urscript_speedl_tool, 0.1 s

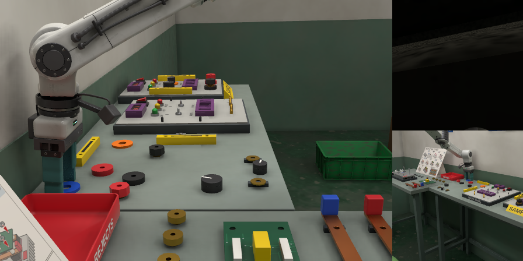R -237 295 664, -10 99 1, 4 0 100, 53. Base. Camera 310, -1 30 95, 100 3 0

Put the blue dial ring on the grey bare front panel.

speedl(in_tool([0.000, 0.000, 0.000, 0.00, 0.00, 0.00]), a=5)
rq_move(143)
set_base([0.000, 0.000, 0.00])
